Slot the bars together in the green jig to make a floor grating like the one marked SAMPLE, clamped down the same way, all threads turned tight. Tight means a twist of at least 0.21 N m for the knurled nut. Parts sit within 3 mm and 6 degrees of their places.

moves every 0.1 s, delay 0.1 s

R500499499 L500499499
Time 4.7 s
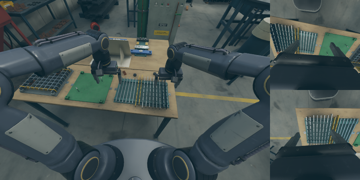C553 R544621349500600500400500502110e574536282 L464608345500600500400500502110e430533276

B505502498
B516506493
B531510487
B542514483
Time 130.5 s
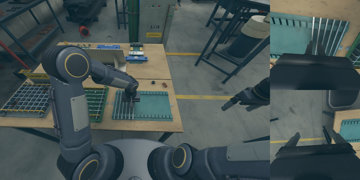C553 R623618311500600500400500502110e579533252 L495665340499600500400499502017e456546308

L503510500500500499500
L500503499
hold
hold
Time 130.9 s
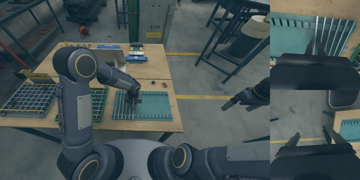C553 R623618311500600500400500502110e579533252 L496668341500600500400500502017e458548310

hold
hold
hold
L498499500
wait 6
L499506508
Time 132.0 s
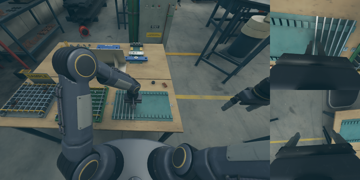C553 R624618311500600500400500502110e579533252 L496667341500600500400500502017e458548310

L500512517
L500516521
L500517520500501500500
L499517516
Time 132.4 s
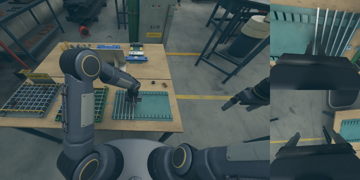C553 R624618311500600500400500502110e579533252 L496672347500600500400500502017e459552314

L499513510501500500483
L499508505
hold
L499500499500500500500
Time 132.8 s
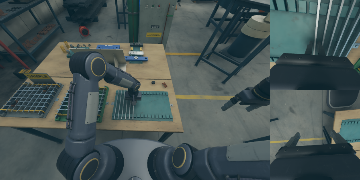C553 R624618311500600500400500502110e579533252 L496678352500600500400500502017e461557319

hold
hold
hold
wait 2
L499486499
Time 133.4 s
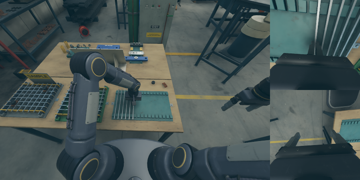C553 R624618311500600500400500502110e579533252 L496678352500600500400500502005e461558319

L498472499
L494460500
L486458500
L469469500
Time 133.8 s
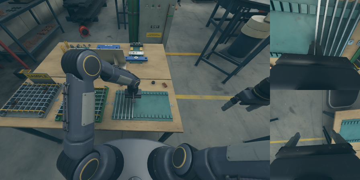C553 R623618311500600500400500502110e579533252 L494665352500600500400500502005e454549312

L454484500
L445493501
L444498501
L444500501
